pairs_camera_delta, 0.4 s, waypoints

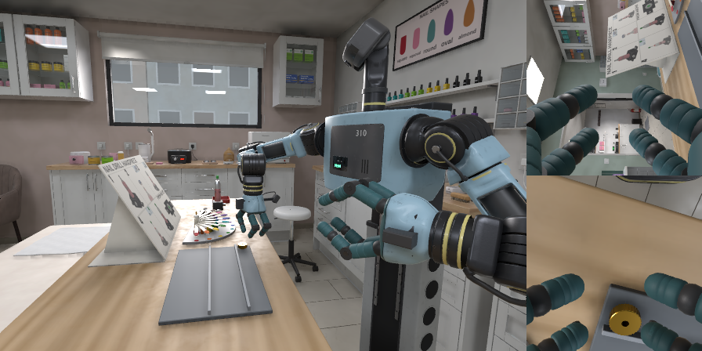R -33 187 853, -2 99 14, 45 13 -88, 35, tips 19 -25 110, 19 26 110, -19 25 110, -19 -25 110. L 105 54 412, -70 -11 70, -1 99 14, 24, tips 19 20 131, 19 -20 131, -19 -20 131, -19 20 131. Base. Camera 336, 1 -99 -13

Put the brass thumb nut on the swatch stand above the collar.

R: position x=-10 y=+24 z=-13 rotation rx=-0.2 ry=+1.5 rz=-0.1 grip=+1 thumb thumb_x=+0 thumb_y=+0 thumb_z=+0 index index_x=+0 index_y=+0 index_z=+0 middle middle_x=+0 middle_y=+0 middle_z=+0 ring ring_x=+0 ring_y=+0 ring_z=+0 | L: position x=+0 y=+0 z=+0 rotation rx=-0.1 ry=+0.0 rz=+0.0 grip=+1 thumb thumb_x=+0 thumb_y=+0 thumb_z=+0 index index_x=+0 index_y=+0 index_z=+0 middle middle_x=+0 middle_y=+0 middle_z=+0 ring ring_x=+0 ring_y=+0 ring_z=+0 | base forward=+0 left=+0 turn_left=+0.0
